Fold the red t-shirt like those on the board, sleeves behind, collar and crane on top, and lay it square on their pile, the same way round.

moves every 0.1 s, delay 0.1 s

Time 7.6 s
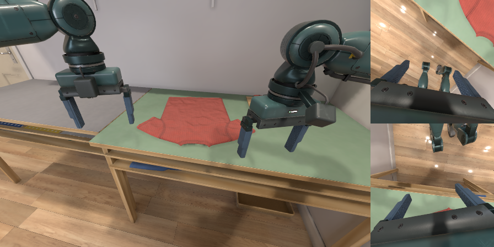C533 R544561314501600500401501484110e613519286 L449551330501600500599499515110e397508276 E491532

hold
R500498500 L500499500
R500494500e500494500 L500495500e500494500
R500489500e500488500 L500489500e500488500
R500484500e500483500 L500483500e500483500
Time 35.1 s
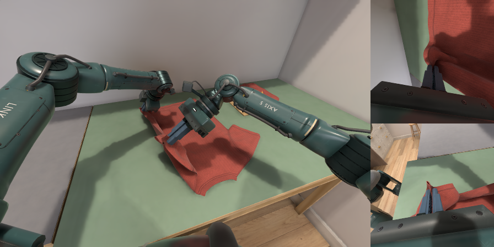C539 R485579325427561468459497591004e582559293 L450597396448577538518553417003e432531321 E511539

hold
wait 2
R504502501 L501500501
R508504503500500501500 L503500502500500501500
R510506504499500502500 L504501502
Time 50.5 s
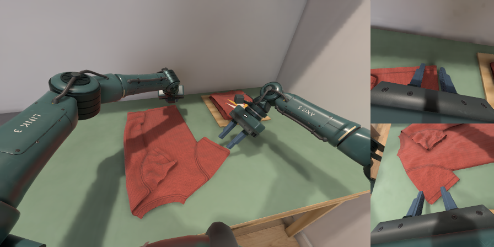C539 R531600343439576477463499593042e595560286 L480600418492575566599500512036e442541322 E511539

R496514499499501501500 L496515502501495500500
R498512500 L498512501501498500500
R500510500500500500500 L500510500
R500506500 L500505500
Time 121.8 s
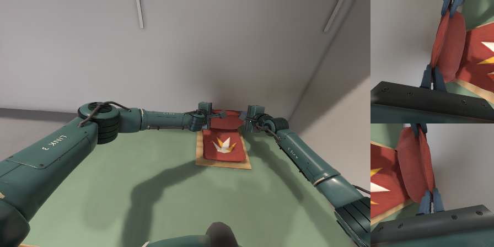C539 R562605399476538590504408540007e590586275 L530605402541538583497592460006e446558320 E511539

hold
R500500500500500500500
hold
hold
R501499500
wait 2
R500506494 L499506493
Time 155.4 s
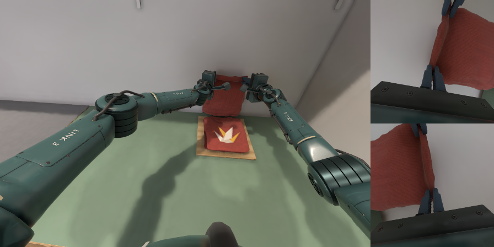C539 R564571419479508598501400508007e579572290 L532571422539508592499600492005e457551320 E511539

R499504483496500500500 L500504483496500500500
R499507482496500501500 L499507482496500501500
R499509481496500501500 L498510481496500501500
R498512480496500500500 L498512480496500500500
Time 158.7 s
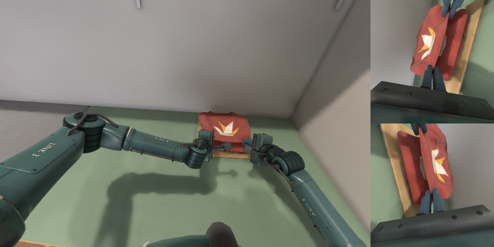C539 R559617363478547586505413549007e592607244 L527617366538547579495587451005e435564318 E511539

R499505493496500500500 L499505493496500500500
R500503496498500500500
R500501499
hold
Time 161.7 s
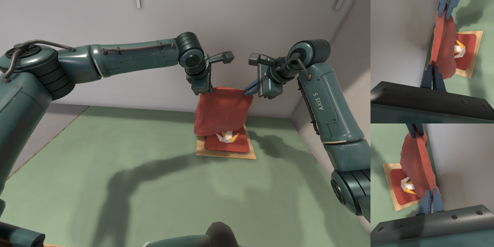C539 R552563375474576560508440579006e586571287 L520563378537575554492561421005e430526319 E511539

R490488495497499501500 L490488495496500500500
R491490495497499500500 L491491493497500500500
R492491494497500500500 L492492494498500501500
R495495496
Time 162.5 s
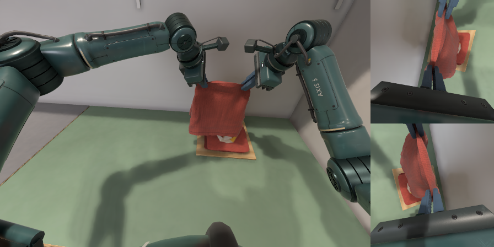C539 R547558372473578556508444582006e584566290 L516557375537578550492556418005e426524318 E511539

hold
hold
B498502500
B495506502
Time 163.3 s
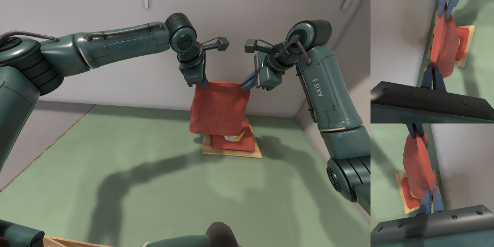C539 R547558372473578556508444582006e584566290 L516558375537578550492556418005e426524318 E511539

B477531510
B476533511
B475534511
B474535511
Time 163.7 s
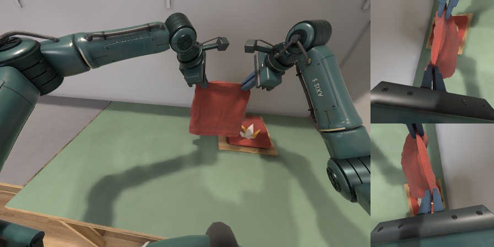C539 R547558372473578556508444582006e584567290 L516557375537578550492556418005e426524318 E511539

B475534511
B477532511
B479529510
B481526508
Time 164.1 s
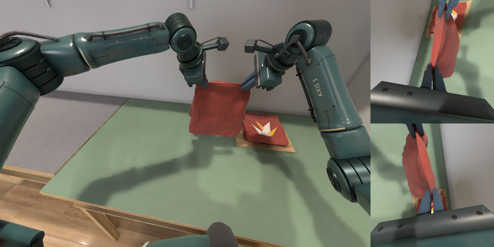C539 R547558372473578556508444582006e584567290 L516557375537578550492556418005e426524318 E511539

B484521507
B488516505
B492510503
B497505502
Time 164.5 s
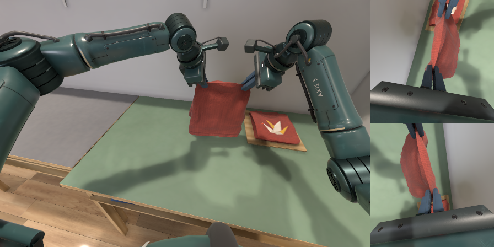C539 R547558372473578556508444582006e584567290 L516557375537578550492556418005e427524318 E511539

hold
hold
hold
hold
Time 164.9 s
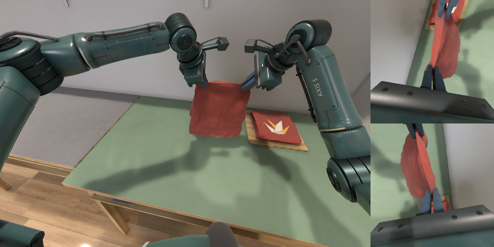C539 R547558372473578556508444582006e584566290 L516558375537578550492556418005e426524318 E511539

hold
hold
hold
hold
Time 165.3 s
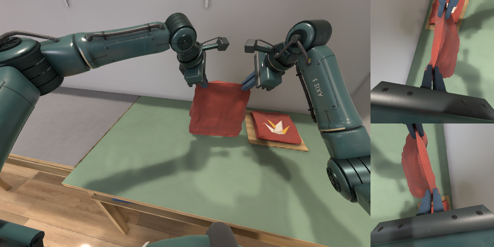C539 R547558372473578556508444582006e584567290 L516557375537578550492556418005e426524318 E511539

hold
Re505497499
R500499500e515489497
Re523482495
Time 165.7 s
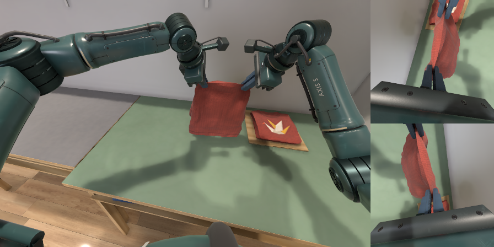C539 R547558372473578556508444582006e587564289 L516557375537578550492556418005e426524318 E511539

Re524480494
R500500500e522479493
Re520477493
R500499500e519474493
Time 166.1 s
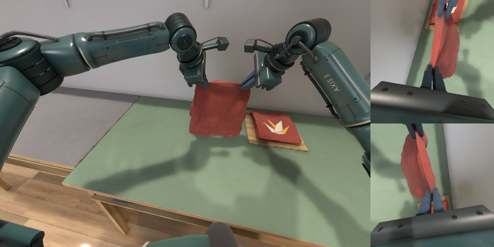C539 R547558372473579556508444582006e596555287 L516558375537578550492556418005e426524318 E511539

Re516476493
R500499500e514474493
Re512474493
Re511473492
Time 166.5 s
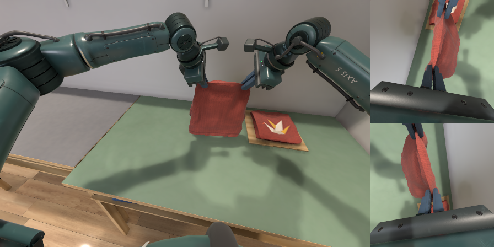C539 R547558372474579556508444583006e603543284 L516557375537578550492556418005e426524318 E511539

Re509473492
R500499500e509466491 Le500501500
R500499500501500500500e509463491
Re505484494
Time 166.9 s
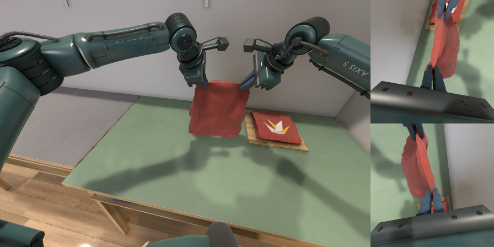C539 R548558372474578556508444582006e605534281 L516558375537578550492556418005e426524318 E511539

hold
hold
hold
hold
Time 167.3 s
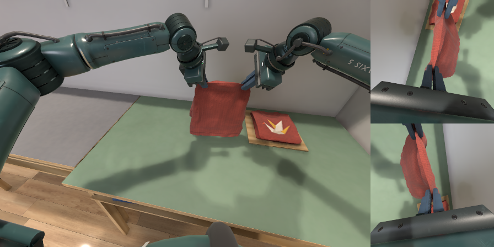C539 R547558372474578556508444582006e605533281 L516558375537578550492556418005e426524318 E511539

hold
hold
hold
hold
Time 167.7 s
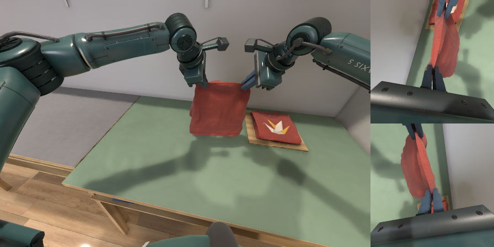C539 R547558372474578556508444582006e605533281 L516558375537578550492556418005e426524318 E511539

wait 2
R499500498 L499500498
R496501488498500501500 L496502488498501500500
R492502476497501501500 L492504477497502500500
R489502466496502501500 L489504469496502500500
R489502462496502501500 L488503464496502500500
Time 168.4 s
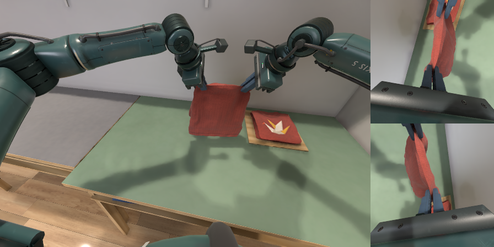C539 R545559364473580554509446584006e608533278 L514559368538580547490554416005e421525317 E511539

R488502459495502501500 L488503460495502501500e480496492
R487503456495502501500 L488504457494501501500e482495492
R486504453495501501500 L487505454494501501500e482497492
R486505451494501501500 L486505453495502501500e483500492
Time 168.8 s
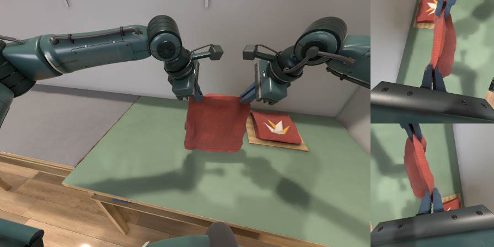C539 R540560346474583550513452587006e613532273 L508560350539583540488548413005e412524313 E511539

R486505450494502501500 L486506452494502501500e483498491
R486505450494502501500 L486507452494502501500
R487506452494501501500 L487507454494502501500
R486508454494501501500e503494495 L487508456494502502500
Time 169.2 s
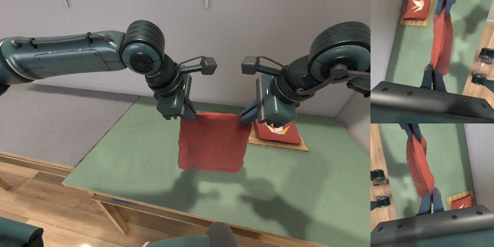C539 R534562324474586544516459590006e616531269 L502563329539586533485541410005e405523310 E511539

R487509457494502501500 L488510460494502502500
R488511460494502501500 L489511463494502501500
R491513466495501501495 L491513467495501501500
R493514472496500501500 L493514471496500501500
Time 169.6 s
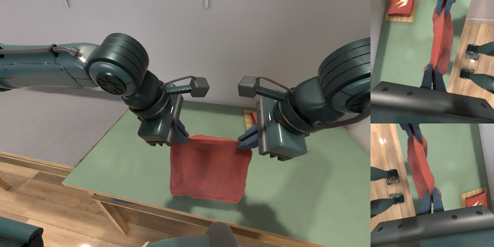C539 R529567305474589537518467592006e617529269 L497567312538589525482533407005e402524308 E511539

R495515478496499501500 L496516477496500501500
R496516484496499501500 L497517484495501501500
R498516492496500501500 L498516492496501501500e500505501
R500515498496500500500 L500514498497500500500e500502500
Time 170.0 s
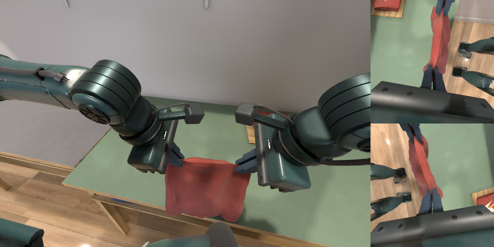C539 R527573297473591532518472594004e617532269 L496574303537591519481527406005e401527308 E511539

R501512504497500500500 L501511505497500500500e500504500
R502511510497500501500 L502510510497500501500e501507502
R503510516 L503509515497500501500e502509503
R505508519498500501500 L504508519498500500500e502507502
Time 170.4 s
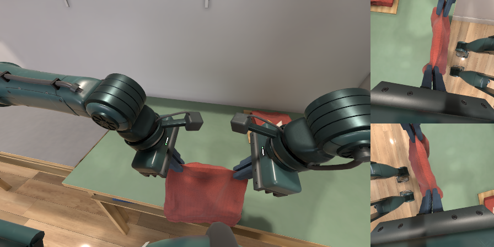C539 R528579300472592528519477596004e617536269 L496579306536592515481523405005e402529309 E511539

R505509521497500500500 L505509522498500500500e503507503
R505511523497500500500 L505511523498500501500
R505514525498500501500 L505513525497500501500
R506515526498500501500 L505514526497500500500
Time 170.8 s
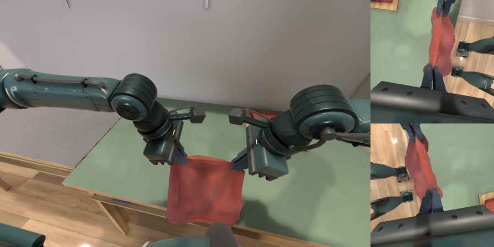C539 R530583309471593524518481596004e616539270 L498584316535593512481520404005e404533311 E511539

R506518526498500500500 L506517526497500500500
R505520527498500500500 L506519527498500500500
R505521528497500501500 L506521528498500501500
R506522528 L505522528498500501500
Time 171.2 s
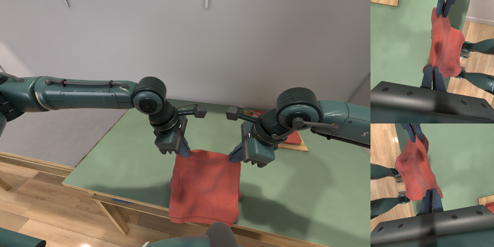C539 R532591321471593521518484597004e614544273 L500592328535593508480516403005e407538313 E511539

R506524527498501500500 L506523528498499500500
R506524527498501500500e491507509 L506523528498499500500
R506524528497500501500 L506523528497500500500
R506524527 L506524527497500500500e515510506
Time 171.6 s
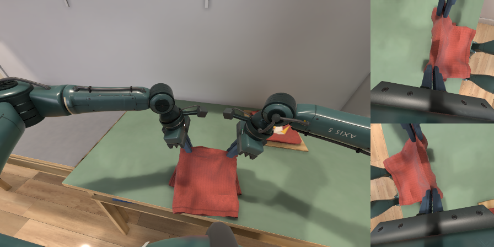C539 R534602333470594517519488597004e609548278 L503602340534594505481512403005e413544316 E511539

R506525526498500500500 L505524527498500501500
R505524525498500500500 L505523526498500501500
R505523525497500500500 L505523525498500500500
R505523524497500500500 L505522525498500500500
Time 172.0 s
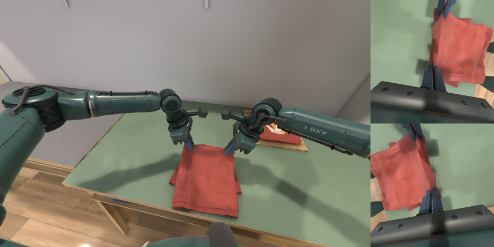C539 R537613345469594513519493598004e603554282 L505613351533594500480507402005e421549318 E511539

R505522523498500501500 L505521524498500501500
R505520522498500501500 L505520522498500501500
R505517520498500500500 L505517520498499500500
R504514518498500500500 L504515519497499500500
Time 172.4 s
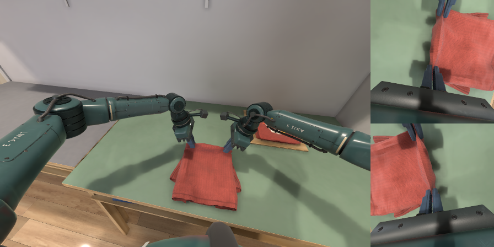C539 R539622355468594509519497598004e594559287 L507622361532595497480504402005e430555320 E511539

R503511516498501501500 L503511517497500501500
R503510513498501501500 L503509514498500501500
R502508510499500500500 L502507511
R502505508 L501505508
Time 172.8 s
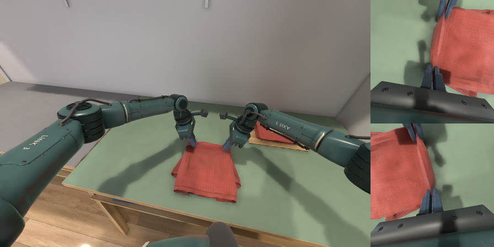C539 R540627362467594506519500598004e587561290 L509627368532595493481500402005e439558320 E511539

R501503505 L501503505
hold
hold
L500500500
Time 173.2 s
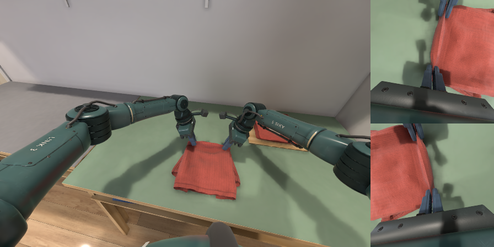C539 R540627363468594506519500598004e585561291 L509628370532595494481500402005e440559320 E511539

hold
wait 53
R501501502500500500532 L500500502500500500531
R501500503 L501500504
R501498504 L501498504
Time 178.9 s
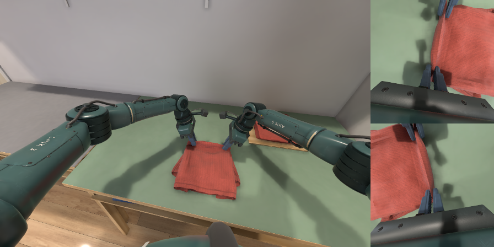C539 R540628364468594506519500598015e585561291 L509628371532595494481500402018e441559320 E511539

R502494504 L499495504
R503490502 L497490502
R504487498 L496487500e492490501
R504485494 L494485496e486488501
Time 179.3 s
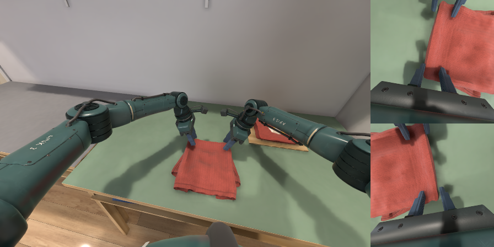C539 R542624365468594506519500598036e586559291 L508624371532595494481500402036e440556321 E511539

R503484491 L493484492501500500500
R502483486501500500500 L492484487
R500484481 L492484482
R499486476501500500500 L492486476500500500500
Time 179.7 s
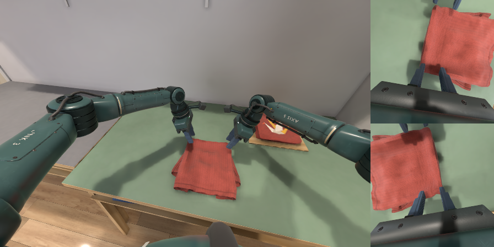C539 R543616358468594507519499598036e595556288 L505617366532595495481501402036e431552320 E511539

R497487471 L491487471501500500500
R496489466500500499500 L491489467e472490494
R494492463500500499500 L491492463e474491493
R493495461501500500500 L492495460500501499500e475494492
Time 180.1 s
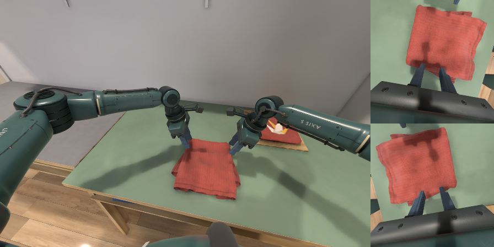C539 R541612344469595509519497598036e605553280 L501612352532595497481503402036e418548318 E511539

R492498460 L492498459e476497491
R491501460 L493501459501500500500e478497491
R491504462500500500500 L493504461501500500500e483500492
R492509465 L494508464e486502493
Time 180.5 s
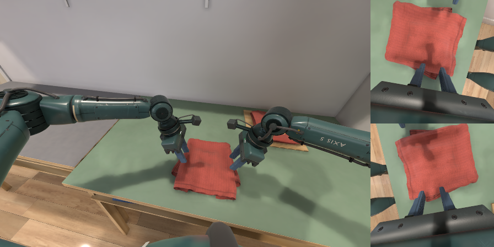C539 R538612327469595510520496598036e613553273 L498612335532595498481505402036e409547314 E511539

R493511469500500500500 L495511468e488504494
R494513474 L496513473500500500500e491506495
R495515479501500500500 L497514478e495505497
R496516484 L498515484
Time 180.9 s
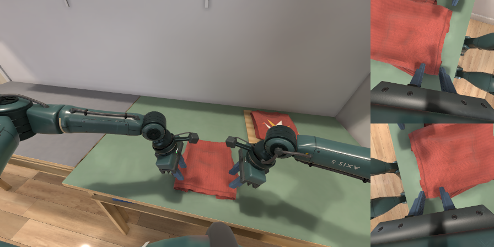C539 R535618315469594511520495598036e616555269 L496618323532595498481505402036e405549312 E511539

R498517489 L498517489501500499500
R499516494500500499500 L499516494
R499514497 L500514497
R500508499 L500508499
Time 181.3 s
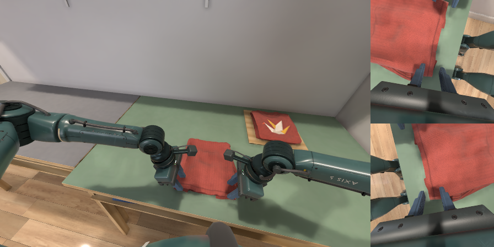C539 R534624312470595512520494598036e616559268 L496624319533594499481506402036e405552311 E511539

R500503499 L500503500
hold
R500500500
R500501500
R500505501 L500504502
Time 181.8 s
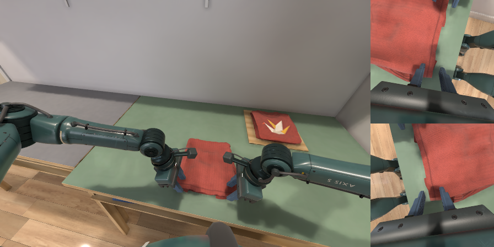C539 R534625311470595512520494598036e616559268 L495625319533594499481506402036e405553311 E511539

R501509501501499500500 L500508503
R501511500 L499511503
R501510500500500501500 L499510503500501501500
R500506500 L499506502
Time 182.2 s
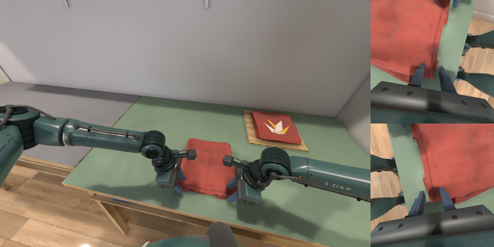C539 R535629312469594512519494598036e615561268 L495629321533595499480506402036e406555311 E511539

R500502500500500500500 L500502501500500500500
hold
L500500500
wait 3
R500499501
hold
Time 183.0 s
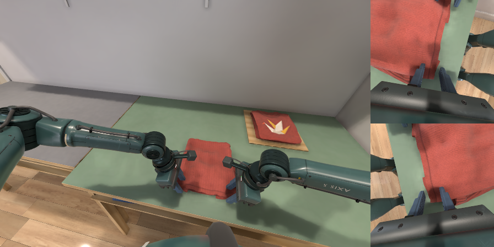C539 R535630312469594512519494598036e615561268 L495630321533595499480506402036e406555311 E511539

hold
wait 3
R499503500 L500502500
R499505500 L500504500
R500505500 L500506500
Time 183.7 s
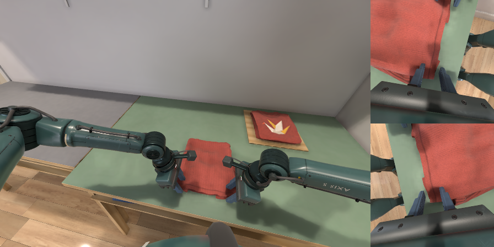C539 R534631312469594512519494598036e615562268 L495630321533595499480506402036e406555311 E511539

R500504500 L500505500
R500503499e500498501 L500503500
hold
hold
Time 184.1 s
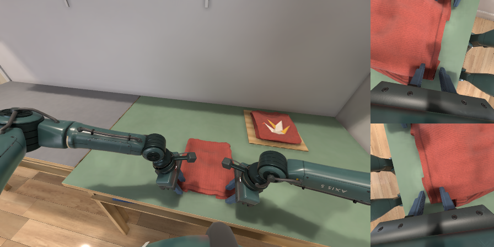C539 R534632312469594512519494598037e615561268 L495632321533595499480506402036e406556311 E511539

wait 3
L500501500
L500502500
hold
hold
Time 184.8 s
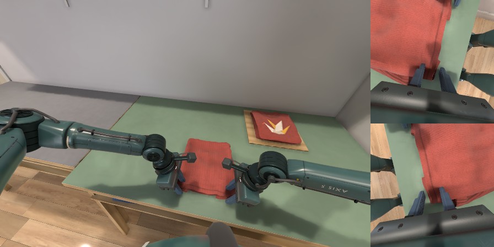C539 R535632312469594512519494598037e615561268 L495632321533594499480506402036e406556311 E511539

hold
hold
hold
L500501500
L500502500
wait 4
R500501501500500500486 L500501500500500500487
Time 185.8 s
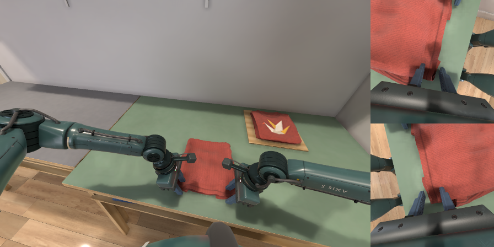C539 R535632312469594512519494598037e615561268 L495633321533594499480506402036e406556311 E511539

L501501501
R500501502 L501501502
R501501503 L501501502
R501501503 L500501502
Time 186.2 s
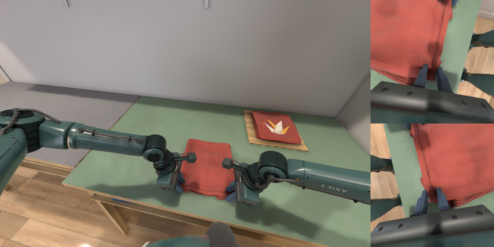C539 R535632312469594512519493598023e615561268 L495633321533594500480507402023e406556311 E511539

L500501502
hold
hold
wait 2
R501501502500500500490 L501501502499500500489
